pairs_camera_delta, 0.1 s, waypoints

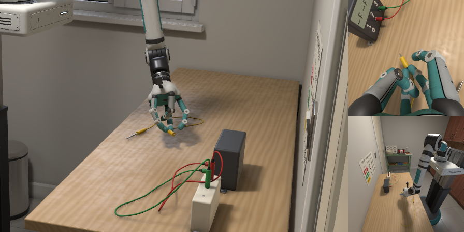R -15 33 1807, 16 92 -36, -46 40 80, 20, tips 0 28 100, 33 -11 147, 8 8 148, -9 10 149, -33 -11 147. Camera 658, 6 -95 -31

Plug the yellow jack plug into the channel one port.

position x=+8 y=+7 z=-17 rotation rx=-0.9 ry=-4.9 rz=+0.0 grip=-15 thumb thumb_x=+0 thumb_y=-1 thumb_z=+0 index index_x=+0 index_y=+1 index_z=+0 middle middle_x=-8 middle_y=-2 middle_z=-3 ring ring_x=+8 ring_y=-1 ring_z=-2 little little_x=+0 little_y=+0 little_z=+0
